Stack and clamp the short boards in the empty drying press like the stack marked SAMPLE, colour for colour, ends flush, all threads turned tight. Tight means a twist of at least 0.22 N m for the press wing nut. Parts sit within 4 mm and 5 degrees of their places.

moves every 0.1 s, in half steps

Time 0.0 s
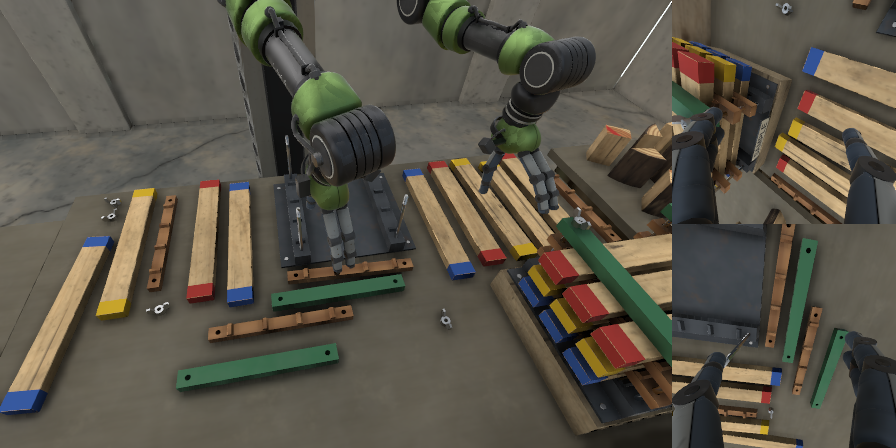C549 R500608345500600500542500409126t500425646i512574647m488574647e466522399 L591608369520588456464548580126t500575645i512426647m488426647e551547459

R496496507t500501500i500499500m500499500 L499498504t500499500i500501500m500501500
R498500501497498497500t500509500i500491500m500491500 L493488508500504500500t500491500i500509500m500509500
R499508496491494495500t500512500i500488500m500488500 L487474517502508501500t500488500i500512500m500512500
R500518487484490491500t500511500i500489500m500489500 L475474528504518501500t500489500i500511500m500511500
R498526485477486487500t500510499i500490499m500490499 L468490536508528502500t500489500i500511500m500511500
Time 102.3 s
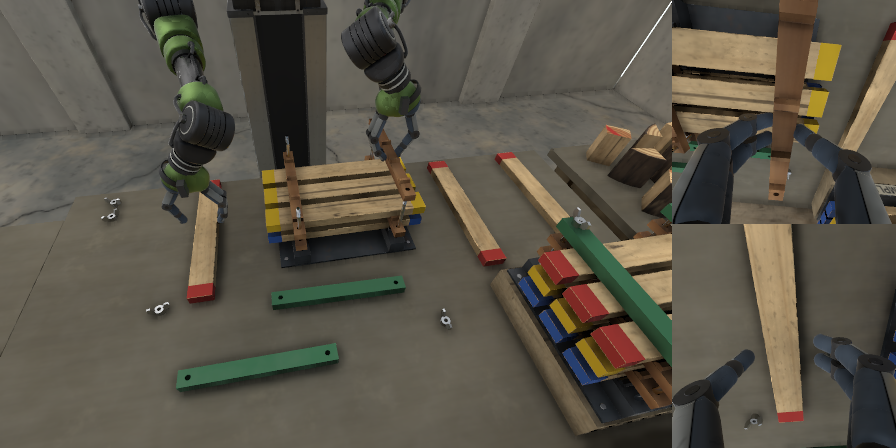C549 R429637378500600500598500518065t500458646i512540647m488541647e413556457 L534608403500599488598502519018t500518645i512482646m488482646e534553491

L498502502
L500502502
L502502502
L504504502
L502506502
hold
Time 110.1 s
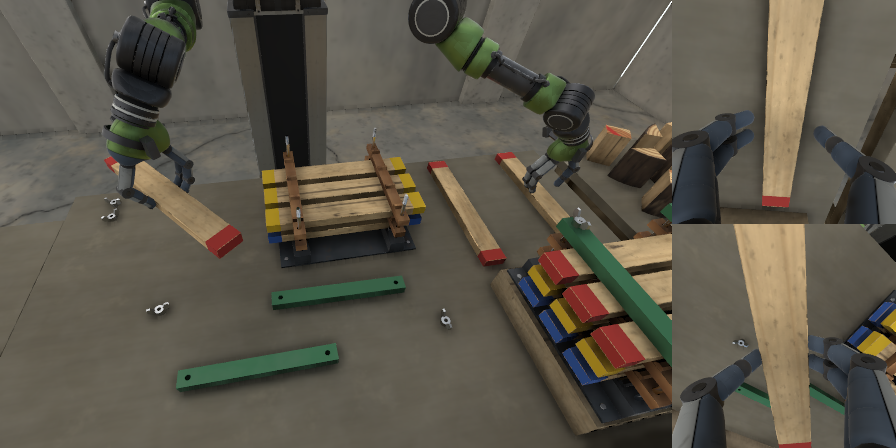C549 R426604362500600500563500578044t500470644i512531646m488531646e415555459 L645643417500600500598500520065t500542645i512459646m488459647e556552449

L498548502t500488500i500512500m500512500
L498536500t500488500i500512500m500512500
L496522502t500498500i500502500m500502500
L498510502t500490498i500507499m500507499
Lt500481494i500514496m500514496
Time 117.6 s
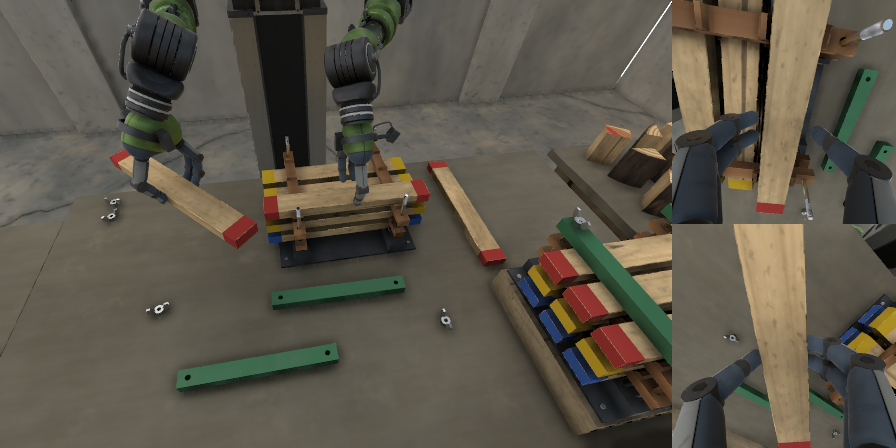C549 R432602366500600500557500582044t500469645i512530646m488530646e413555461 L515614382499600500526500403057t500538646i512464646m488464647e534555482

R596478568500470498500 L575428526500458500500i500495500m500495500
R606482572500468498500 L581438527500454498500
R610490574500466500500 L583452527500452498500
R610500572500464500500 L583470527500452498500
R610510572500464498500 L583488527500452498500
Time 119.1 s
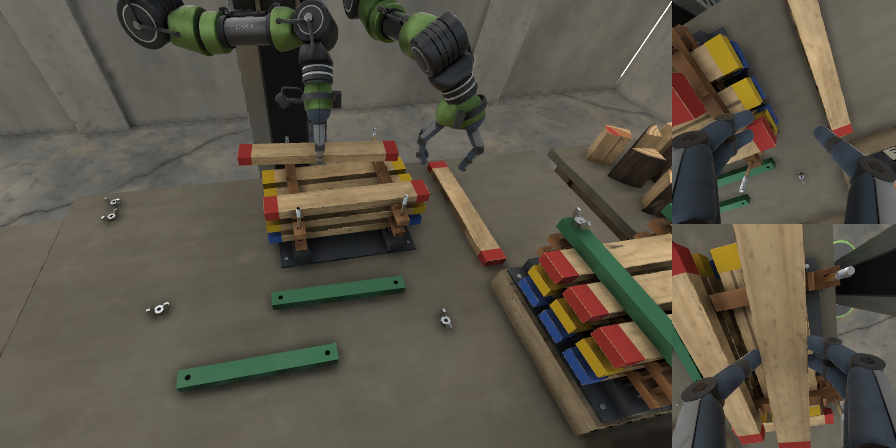C549 R497611408500600500490500599044t500469645i512530646m488530646e411557443 L565609397499600500596500471065t500542645i512459646m488459647e521554484

R552522535502484498500 L581556527500452500500
R535518524500488498500 L579576527500452498500
R519512515 L575590524500454498500
L569594524500458498500
L559588519500466498500
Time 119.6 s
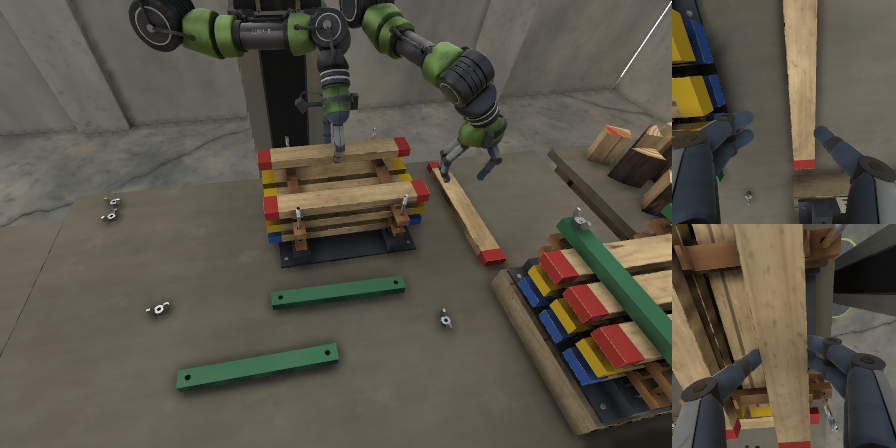C549 R504615413500600500482500598044t500469645i512530646m488530646e415557442 L581624402499600500600501504066t500542645i512459646m488459647e521556475

R500498502 L547578517500472498500
R500498502 L531560512500480498500
L520544509500486498500
L510526507
hold
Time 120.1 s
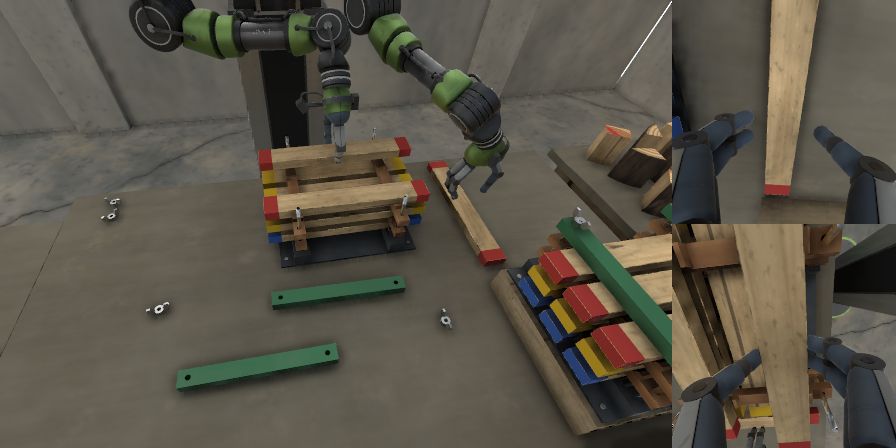C549 R505615413500600500482500598044t500469645i512530646m488530646e416557442 L589636404500600500598500518066t500542645i512459646m488459647e524557469

hold
L498500502500500500500
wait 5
L498496500
hold
hold
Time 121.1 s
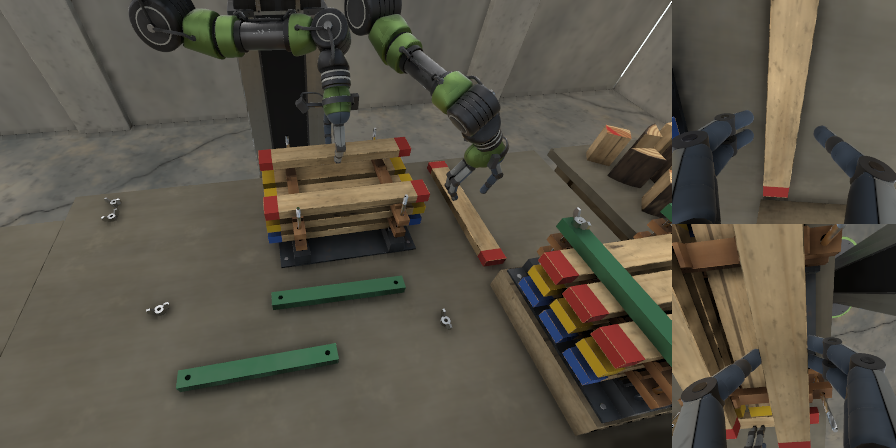C549 R505615413501600500482500598044t500469645i512530646m488530646e416557442 L589637404500600500598500519066t500542645i512459646m488459647e524557469

hold
R498506504
R498516504
R498524504
R498526504
R498524502
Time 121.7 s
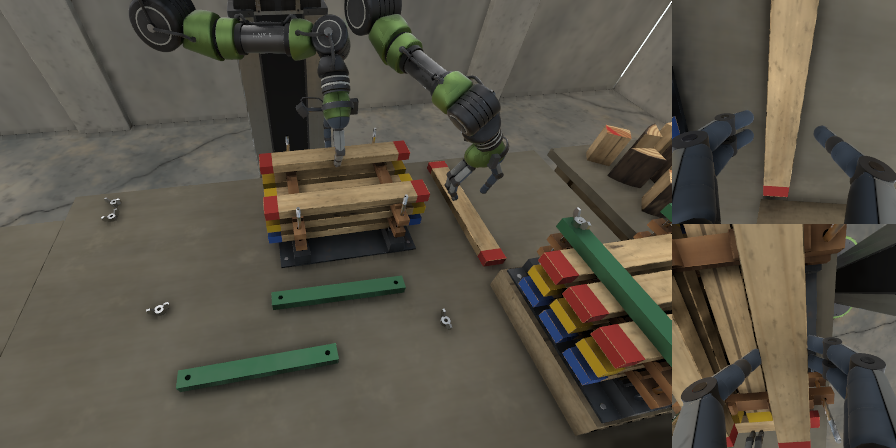C549 R505618414500600500482500598044t500469645i512530646m488530646e416557442 L589637404500600500598500519066t500542645i512459646m488459647e524557469

R498520502500500500500t500519495i500484496m500485496
R498514502t500506499i500495499m500495499
Rt500499500i500501500m500501500
Rt500498500i500502500m500502500
Rt500497500i500503500m500503500
Rt500497500i500503500m500503500
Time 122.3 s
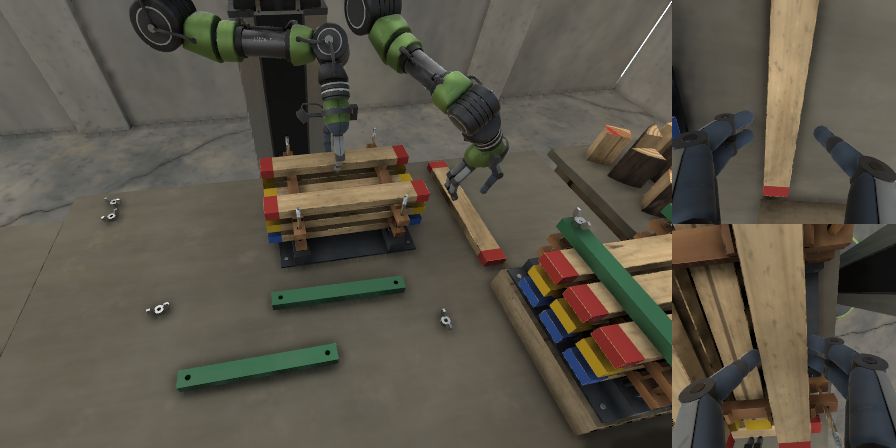C549 R504621414500600500482500598050t500466645i512533646m488533646e416557442 L589637404500600500598500519066t500542645i512459646m488459647e524557469

Rt500497500
Ri500502500
Rm500501500
hold
Ri500501500m500501500
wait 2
R500480498 L498516502
R501460490 L498532502
R500442462500500496500 L498546502
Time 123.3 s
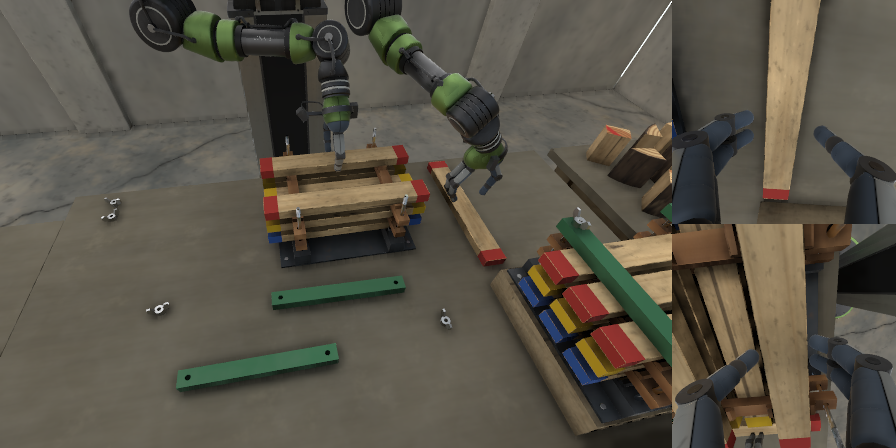C549 R505619413500600500482500598055t500464645i512535646m488535646e416557442 L589639404500600500598500519066t500542645i512459646m488459647e524557468

R500440430502500494500t500504500i500496500m500496500 L498550502t500496500i500504500m500504500
R502452396503502490500i500495500 L498544500t500488500i500512500m500512500
R503466374503502488500t500505500m500495500 L498534500t500488500i500512500m500512500
R502482362501502486500t500502500i500498500m500499500 L498520500t500499500i500501500m500501500
R502490358501500484500t500510498i500493499m500492499 L498510502t500492498i500506499m500506499
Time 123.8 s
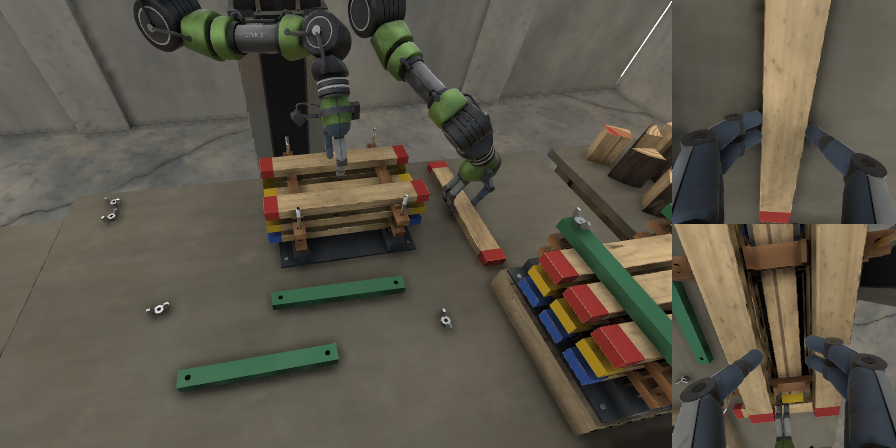C549 R506610393507600503482499598046t500468645i512531646m488531646e419557442 L589647404500600500598500519048t500533646i512468647m488468647e526557466

R502496358501500484500t500502500i500498500m500498500 Lt500482495i500513497m500513497
R502498358501500484500t500509498i500493499m500492499 Lt500473491i500521495m500521495
R502502358501502486500t500497502i500502501m500502501 Li500520495m500520495
R500512360499502486500t500496501 Lt500475492i500521495m500521495
R501540374499502488500
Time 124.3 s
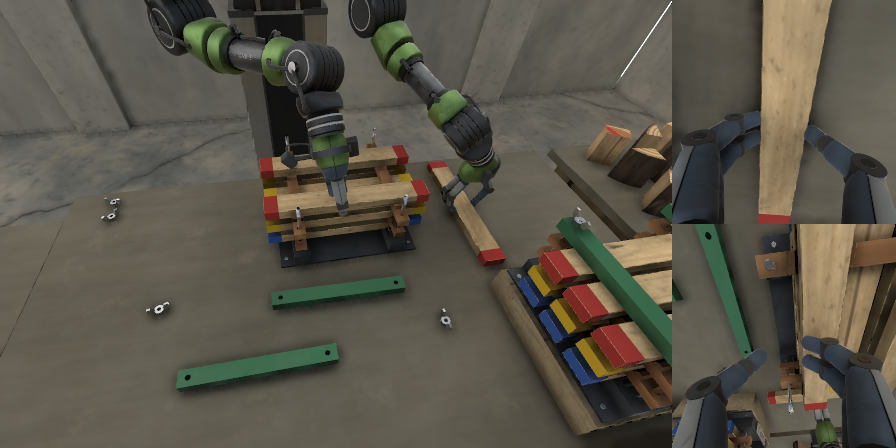C549 R507610363517598504483499598039t500472645i512528647m488528646e428557434 L589648404500600500598500519044t500530644i512469646m488469646e526557465

R500572394499502488500
R499598412501500490500
R498606426500500492500
R499598440498500494500
R501586454498502494500
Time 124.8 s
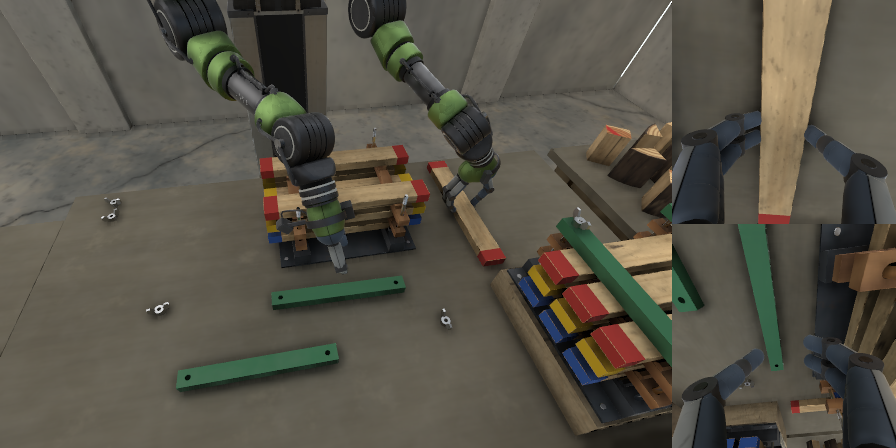C549 R507628344523597505483499598043t500469645i512529647m488529647e436554422 L588648404500600500598500519043t500530644i512469646m488469646e526557466

R500568470
R497550482
R498530492
hold
hold
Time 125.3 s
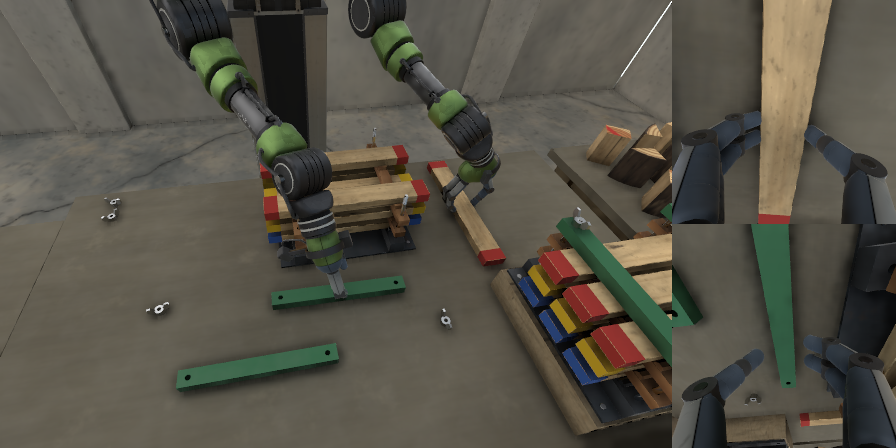C549 R508638339525597504483500599043t500469645i512530647m488529647e440552416 L589648404500600500598500519043t500530644i512469646m488469646e526557466

hold
R498500502
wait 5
R498498502
hold
hold
L496484502500502500500
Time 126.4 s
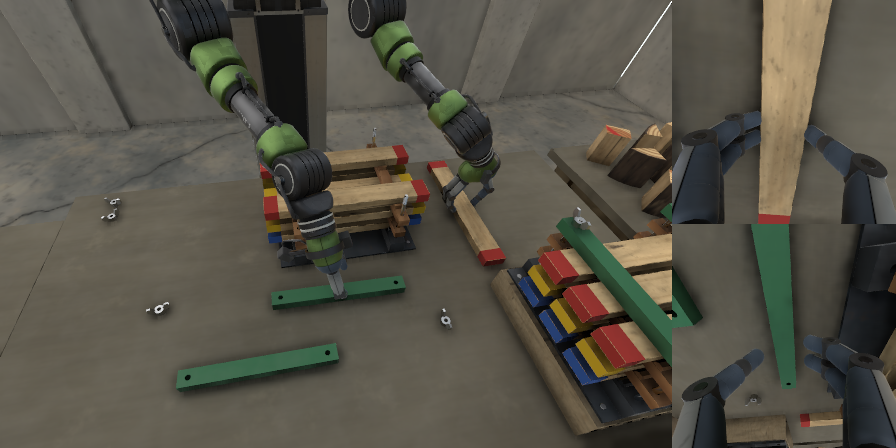C549 R507638339525597504483500599043t500469645i512530647m488529647e440552416 L588648404500600500598500519043t500530644i512469646m488469646e526557466

R498498502 L492466502500504500500
L484438499500510500500
L472418498500514500500
L460396498500522500500
L448384499500528500500
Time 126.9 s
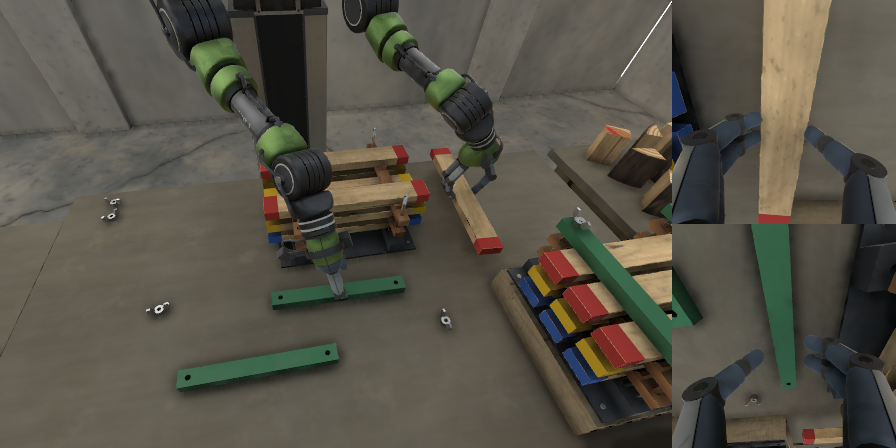C549 R507638339525597504483500599043t500469645i512530647m488529647e440552417 L584634403500600500600500509044t500530644i512469646m488469646e522557472

L442376497500532500500
L438376496500534500500
L434376496500534500500
L430380496500538500500
L424392496500540502500
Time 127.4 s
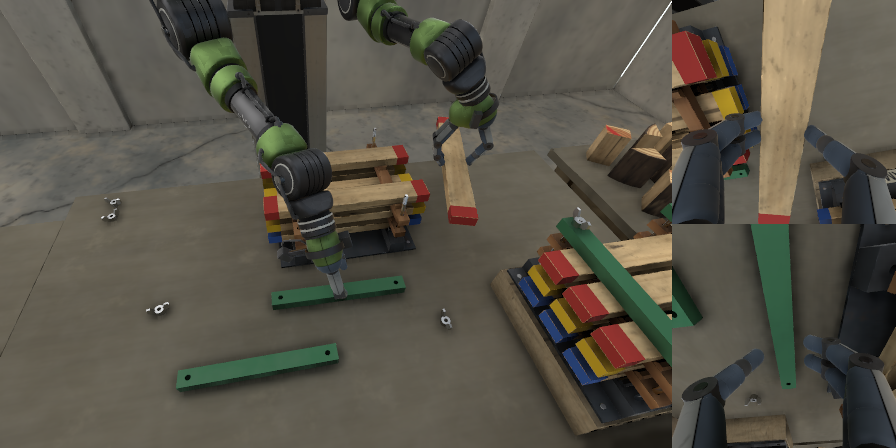C549 R507638339525597504483500599043t500469645i512530647m488529647e440552416 L571609402500600500599500484044t500530644i512469646m488469646e519554483

R498498502 L420408495500544502500
L416436495500546502500
L414460495498548500500
L412482495500548500500
L412494493498548502500
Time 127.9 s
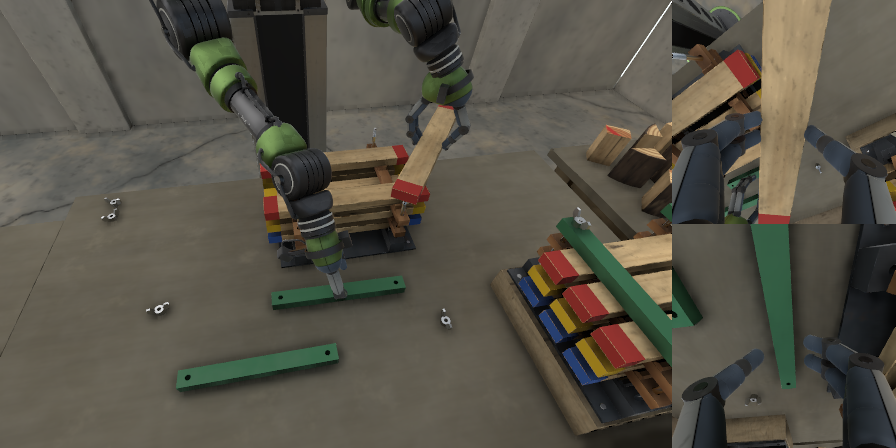C549 R507638339525597504483500599043t500469645i512530647m488529647e440552417 L554598401501600500588500453044t500530644i512469646m488469646e522552493

L414504493500548502500
L414510493500548502500
L414516495500548502500
L412520495500548502500
L412520495500548502500
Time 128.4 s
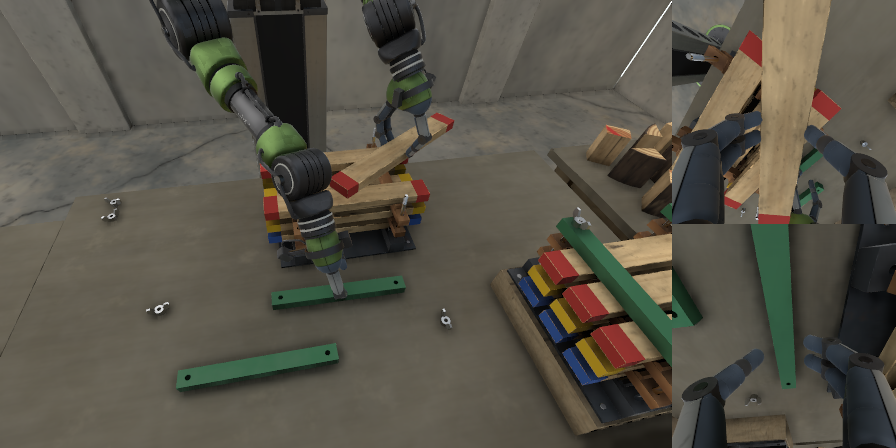C549 R507638339525597504483500599043t500469645i512530647m488529647e440552417 L536601399500600500567500426044t500530644i512469646m488469647e530550498

L412522495500546500500
L414522495500546500500
L414522495498546502500
L416522495498546502500
L422524498500544502500
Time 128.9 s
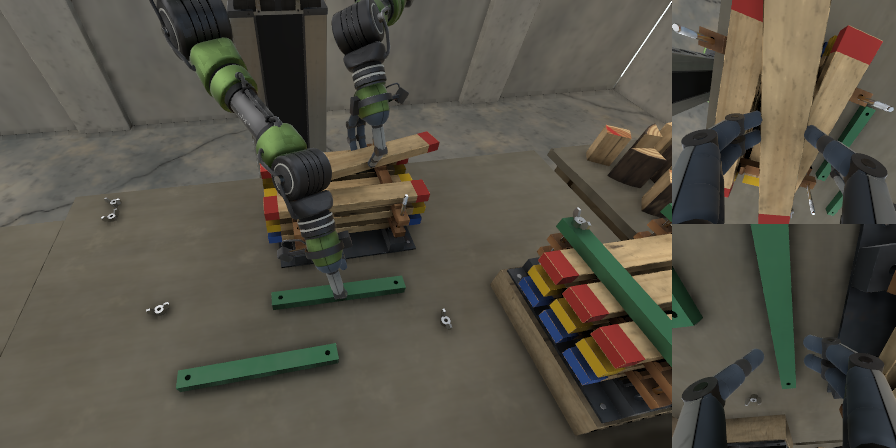C549 R507638339525597504483500599043t500469645i512530647m488529647e440552417 L519606398500600500539500408044t500530644i512469646m488469647e540550496

L430528498500538502500
L440532497500532502500
L454530497500524500500
L468528498500518500500
L480518501
